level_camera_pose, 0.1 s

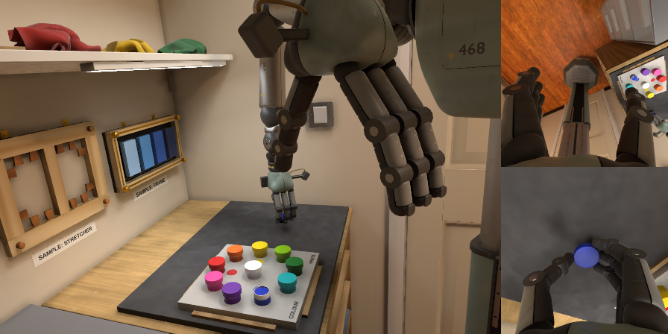R 57 438 998, 0 100 0, 26 0 -97, 37, tips 0 -25 144, 23 20 146, 0 30 147, -23 21 146. L 72 93 302, 0 100 0, -60 0 80, 126, tips 0 76 145, 23 -74 147, 0 -74 147, -23 -74 147. Base. Camera 1357, -3 27 96, 100 9 0
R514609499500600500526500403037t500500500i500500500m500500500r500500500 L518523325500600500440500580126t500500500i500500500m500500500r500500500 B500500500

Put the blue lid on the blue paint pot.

R512606488500600500526500403022t500500501i500503501m500494499r500503501
